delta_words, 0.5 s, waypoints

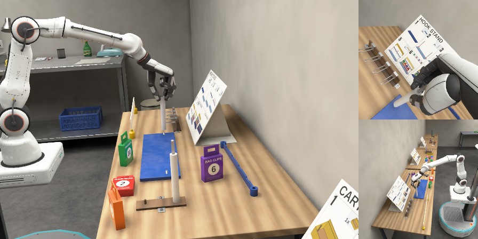R -105 412 1635, 0 100 0, 89 0 45, 11, tips 22 50 176, 34 82 177, 10 84 178, -14 61 79, -31 60 72. Base. Camera 616, -2 31 95, 100 5 0

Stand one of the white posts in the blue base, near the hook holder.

R right 1 near 1 close 11t503535485i496484493m499481491r500500500l501500500 B500500500
